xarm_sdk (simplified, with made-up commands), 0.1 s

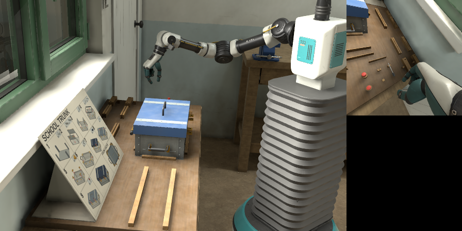R 474 -606 142, -18 8 -98, 97 -13 -19, 14, tips 15 26 124, 15 67 126, 7 44 74, -10 40 66, -22 38 59. Base. Camera 1561 1045 765, -55 -74 -38, -81 58 4
arm.set_servo_cartesian([473.8, -605.7, 142.3, -169.1, -3.4, 82.0])
arm.set_gripper_position(124)
arm.move_thumb(15.4, 26.3, 124.4)
arm.move_index(15.3, 66.9, 125.6)
arm.move_middle(6.6, 43.9, 73.8)
arm.move_ring(-10.0, 40.3, 66.3)
arm.move_little(-21.7, 38.5, 59.1)
base.move(0.0, 0.0, 0.0)

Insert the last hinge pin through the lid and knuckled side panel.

arm.set_servo_cartesian([478.7, -604.0, 137.1, -170.5, -3.9, 78.3])
arm.set_gripper_position(122)
arm.move_thumb(15.5, 26.1, 124.5)
arm.move_index(15.2, 66.8, 125.6)
arm.move_middle(6.5, 43.4, 73.0)
arm.move_ring(-10.3, 40.6, 65.6)
arm.move_little(-21.4, 38.5, 59.2)
